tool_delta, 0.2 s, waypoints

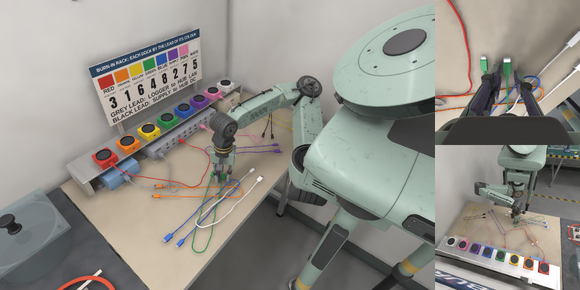R 15 713 607, 0 100 0, 98 0 -18, 26. Base. Camera 1582, 0 67 74, 100 1 0

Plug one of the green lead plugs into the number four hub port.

R500499500500500500482 B500500500
